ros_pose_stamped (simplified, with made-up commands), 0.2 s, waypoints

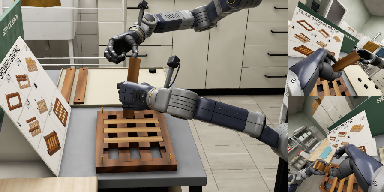R 500 -126 1105, 0 96 -28, 100 -1 0, 44, tips 15 17 124, 24 76 126, 7 76 126, -10 40 66, -21 39 60. L 502 -2 1051, -12 -93 -34, -98 17 -12, 16, tips 15 -25 124, 15 -68 125, 7 -45 62, -10 -43 56, -22 -42 51. Base. Camera 733 1140 1545, -21 -89 -41, -98 22 2
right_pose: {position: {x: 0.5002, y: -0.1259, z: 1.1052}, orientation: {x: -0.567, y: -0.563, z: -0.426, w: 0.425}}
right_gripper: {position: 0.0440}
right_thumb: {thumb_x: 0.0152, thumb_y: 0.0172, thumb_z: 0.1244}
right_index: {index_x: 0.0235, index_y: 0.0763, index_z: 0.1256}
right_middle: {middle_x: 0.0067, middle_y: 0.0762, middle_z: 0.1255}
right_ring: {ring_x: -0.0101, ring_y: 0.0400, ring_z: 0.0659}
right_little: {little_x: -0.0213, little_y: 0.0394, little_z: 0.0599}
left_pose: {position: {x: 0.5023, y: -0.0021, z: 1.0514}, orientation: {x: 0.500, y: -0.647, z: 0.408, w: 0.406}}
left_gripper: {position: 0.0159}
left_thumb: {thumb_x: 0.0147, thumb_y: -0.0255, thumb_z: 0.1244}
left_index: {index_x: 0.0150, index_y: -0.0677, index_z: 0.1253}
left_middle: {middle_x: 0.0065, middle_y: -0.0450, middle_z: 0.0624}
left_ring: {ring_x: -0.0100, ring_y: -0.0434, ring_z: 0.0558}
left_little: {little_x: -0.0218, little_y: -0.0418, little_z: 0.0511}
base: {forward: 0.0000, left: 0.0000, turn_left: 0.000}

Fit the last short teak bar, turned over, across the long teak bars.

right_pose: {position: {x: 0.5002, y: -0.1521, z: 1.0891}, orientation: {x: -0.613, y: -0.609, z: -0.357, w: 0.355}}
right_gripper: {position: 0.0436}
right_thumb: {thumb_x: 0.0144, thumb_y: 0.0176, thumb_z: 0.1244}
right_index: {index_x: 0.0235, index_y: 0.0764, index_z: 0.1256}
right_ring: {ring_x: -0.0102, ring_y: 0.0400, ring_z: 0.0643}
right_little: {little_x: -0.0213, little_y: 0.0393, little_z: 0.0583}
left_pose: {position: {x: 0.5039, y: 0.0094, z: 1.0396}, orientation: {x: 0.441, y: -0.732, z: 0.368, w: 0.367}}
left_gripper: {position: 0.0002}
left_thumb: {thumb_x: 0.0161, thumb_y: -0.0358, thumb_z: 0.1218}
left_index: {index_x: 0.0163, index_y: -0.0576, index_z: 0.1229}
left_middle: {middle_x: 0.0066, middle_y: -0.0450, middle_z: 0.0624}
left_ring: {ring_x: -0.0101, ring_y: -0.0437, ring_z: 0.0555}
left_little: {little_x: -0.0209, little_y: -0.0410, little_z: 0.0510}
base: {forward: 0.0005, left: 0.0002, turn_left: 0.001}
